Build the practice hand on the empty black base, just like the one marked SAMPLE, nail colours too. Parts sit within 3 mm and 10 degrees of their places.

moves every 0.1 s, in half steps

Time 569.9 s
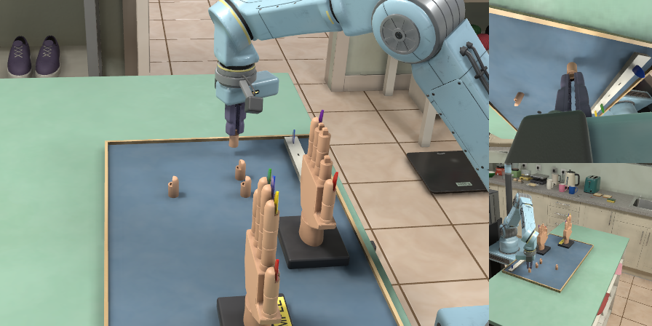C530 R504655541500600500585500553006e563581490

R524426443502510499500
R529418429500510500500
R533412419500512500500
R535410418499514498500
R536408415499514498500
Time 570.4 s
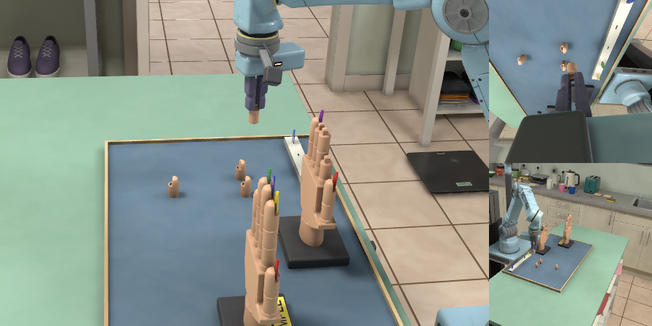C530 R511635525500600501589500545006e579569476

R536408415500512500500
R537410413500512500500
R535418414499514498500
R535428414497514499500
R535440414497514499500
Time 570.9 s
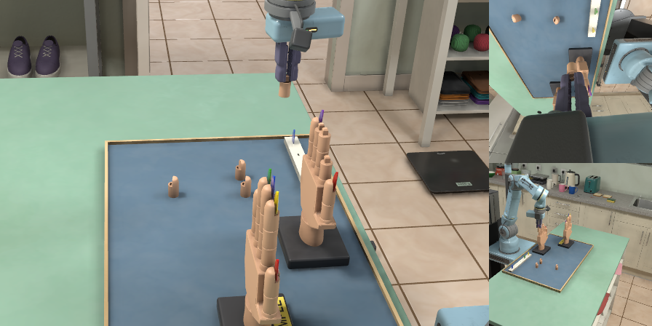C530 R521610499500600500595500532006e597561468

R537458413500514500500
R534474416500512500500
R535486418499512498500
R531498424499512498500
R526516436500510500500
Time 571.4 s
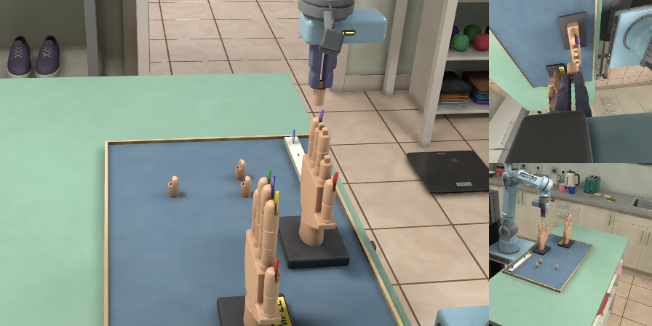C530 R531604477500600500598500520006e611558466

R521530451500508500500
R512536473
R505534487
R502526495
R501518497
